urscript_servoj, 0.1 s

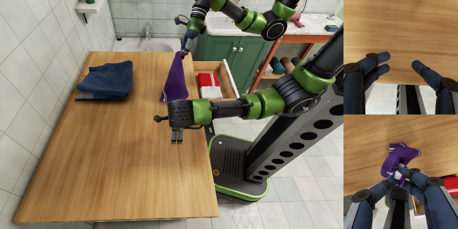R joints -19 8 110 39 -95 105, 512 -2 1121, 24 8 -97, 18 -98 -3, 0, tips 0 -10 145, 12 4 146, -12 4 146. L joints 26 1 91 40 -98 84, 452 328 952, 0 0 -100, 29 -96 0, 36, tips 0 27 146, 12 -26 147, -12 -26 147. Torso joints 833. Base. Camera 380 705 1564, 15 -60 -78, -96 -28 3
servoj([-0.3272, 0.1391, 1.9171, 0.6842, -1.6495, 1.8307]) # right
rq_move(255) # right
set_thumb([0.000, -0.010, 0.145]) # right
set_index([0.012, 0.004, 0.146]) # right
set_middle([-0.012, 0.004, 0.146]) # right
servoj([0.4610, 0.0229, 1.5851, 0.6925, -1.7040, 1.4647]) # left
rq_move(182) # left
set_thumb([0.000, 0.027, 0.146]) # left
set_index([0.012, -0.026, 0.147]) # left
set_middle([-0.012, -0.026, 0.147]) # left
set_torso([0.833])
set_base([0.000, 0.000, 0.0000])

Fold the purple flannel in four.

servoj([-0.3018, 0.1096, 1.9345, 0.6922, -1.6696, 1.8162]) # right
set_thumb([0.000, 0.014, 0.132]) # right
set_index([0.012, -0.014, 0.137]) # right
set_middle([-0.012, -0.014, 0.137]) # right
rq_move(181) # left
set_thumb([0.000, 0.028, 0.146]) # left
set_base([0.000, 0.000, -0.0004])
